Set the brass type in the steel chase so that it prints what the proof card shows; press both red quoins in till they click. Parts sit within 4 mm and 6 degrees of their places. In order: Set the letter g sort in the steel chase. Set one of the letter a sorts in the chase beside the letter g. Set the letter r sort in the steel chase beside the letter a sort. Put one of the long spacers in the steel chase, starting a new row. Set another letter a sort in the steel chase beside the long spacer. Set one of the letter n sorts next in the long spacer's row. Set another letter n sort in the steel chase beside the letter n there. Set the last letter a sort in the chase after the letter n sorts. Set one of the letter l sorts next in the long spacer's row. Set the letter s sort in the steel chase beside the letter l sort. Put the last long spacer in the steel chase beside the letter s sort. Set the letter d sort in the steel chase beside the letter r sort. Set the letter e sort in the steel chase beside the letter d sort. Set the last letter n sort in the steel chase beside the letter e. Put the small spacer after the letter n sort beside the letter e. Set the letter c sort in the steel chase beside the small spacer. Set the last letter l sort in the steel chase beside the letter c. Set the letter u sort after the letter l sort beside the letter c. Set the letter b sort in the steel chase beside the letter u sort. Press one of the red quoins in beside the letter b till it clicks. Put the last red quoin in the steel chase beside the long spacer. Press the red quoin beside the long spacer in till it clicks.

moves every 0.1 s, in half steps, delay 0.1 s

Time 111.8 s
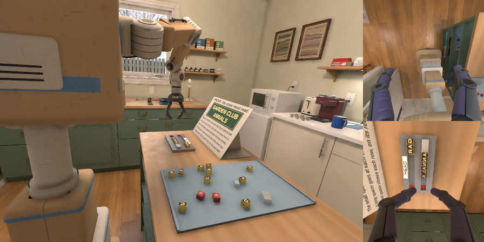C516 R496558491500600499404500472030t500477646i500523646e507450448 L360506450500600500596500529126t500575646i500426647e328431406

R498466498e492468506 L498468496e504468506
R500476498e492476508 L498476496e502474506
R500488496
hold
hold
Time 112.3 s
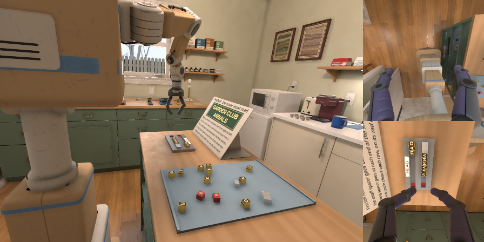C516 R496553491500600499404500472030t500477646i500523646e506445449 L360500450500600500596500529126t500575646i500426647e328426407

hold
R498494496
R500496494t500498500i500502500
R510502480
R523510461500502500500
